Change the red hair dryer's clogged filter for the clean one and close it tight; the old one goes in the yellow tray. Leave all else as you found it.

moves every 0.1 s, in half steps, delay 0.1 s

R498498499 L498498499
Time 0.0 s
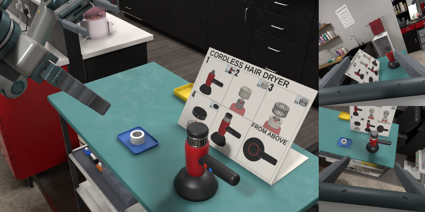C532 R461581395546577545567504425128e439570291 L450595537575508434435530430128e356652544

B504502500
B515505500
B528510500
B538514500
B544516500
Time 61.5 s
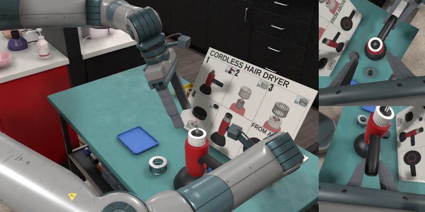C532 R536663424478577560580480556034e477612342 L509636455535593490474500403081e447586537

L426582551500496500500
L442602537500494500500
L460616524e468570526
L476622517500496500500e472570515
L484626510500496500500
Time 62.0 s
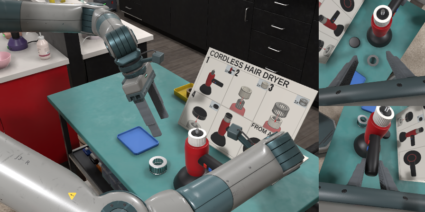C532 R536663424478577560580480556034e477612342 L495653465536593492478500403081e439598549

L489620508
L491606504
L493580505500498500500
L495548502
hold
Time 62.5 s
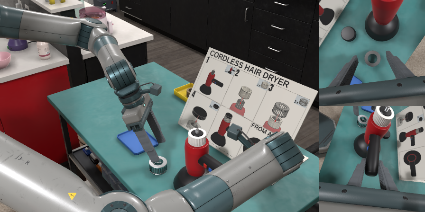C532 R536663424478577560580480556034e477612342 L493676466536593492479500402081e434611549

hold
hold
hold
L497514501498500499492
L497528501
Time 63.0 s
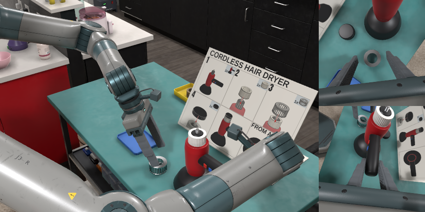C532 R536663424478577560580480556034e477612342 L493679466536593492480500402081e434613549

L496544503
L496548503
L497548501
L497544501
L497530501
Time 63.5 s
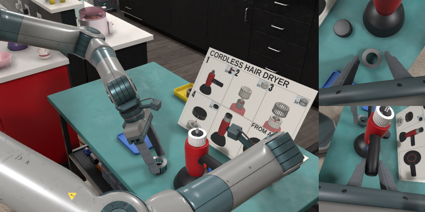C532 R536663424478577560580480556034e477612342 L493687466536593492480499402073e432618548

L497516501
hold
L499500502501500498460
L499498502501500498460
L497498501500500500460
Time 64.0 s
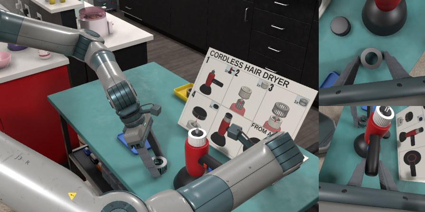C532 R536663424478577560580480556034e477612342 L493691466537593492480500402056e431620548

L497498501500500500490
L497498501500500500490
L497498501500500500490
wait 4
L499486502e506488501
L499468502e510478503
L500430500e517458507
L501396498500502500500e522442509
